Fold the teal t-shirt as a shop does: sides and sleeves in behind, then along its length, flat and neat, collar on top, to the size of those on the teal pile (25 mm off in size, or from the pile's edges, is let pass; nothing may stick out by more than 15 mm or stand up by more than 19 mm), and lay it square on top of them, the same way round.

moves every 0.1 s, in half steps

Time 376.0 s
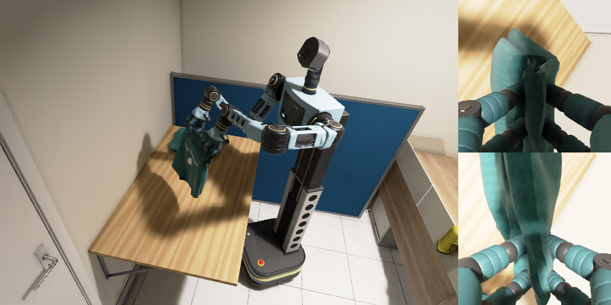C538 R467704551456587477424450459005t519491630i519513630m481514632r481493632e545708580 L490704509456587476424450459005t518511630i519490631m481490632r481510631e556643460

hold
hold
hold
hold
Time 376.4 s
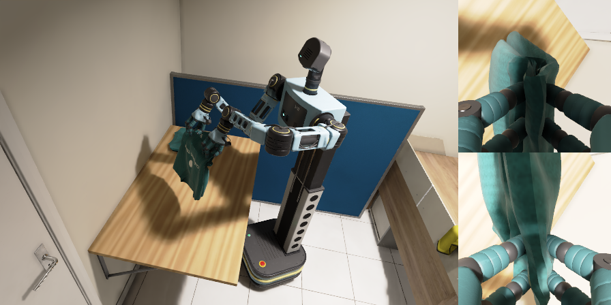C538 R467704548457587476424451457005t519491630i519513630m481514632r481493632e545708578 L491704506457587475424450458005t517511630i519490631m481490632r481510631e558643458

hold
hold
hold
hold
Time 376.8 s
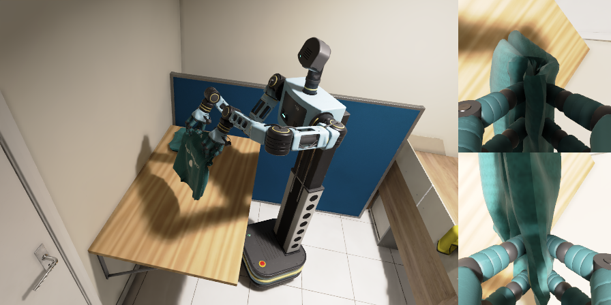C538 R468704548457587476424450457005t519491630i519513630m481514632r481493632e545708578 L491704506457587475424450458005t517511630i519490631m481490632r481510631e558643458

hold
hold
hold
hold
